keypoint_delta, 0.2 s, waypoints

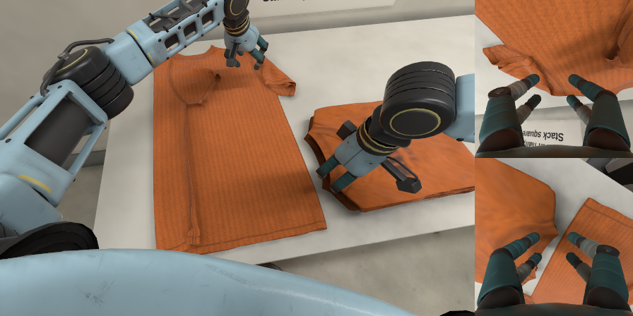R 212 411 196, 1 100 5, -82 3 -57, 40, tips 19 -28 131, 19 28 131, -19 28 131, -19 -28 131. L 31 410 566, 23 91 36, -94 10 34, 42, tips 18 29 131, 19 -29 131, -19 -29 131, -19 29 131. Base. Head 12 60. Camera 1295, 0 87 49, 100 0 0

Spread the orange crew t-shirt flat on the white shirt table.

R493516478500502484498500506t500500500i500500500m500500500r500500500 L516511502502502501513491512t500500500i500500500m500499500r500500500 B500500500 E500500
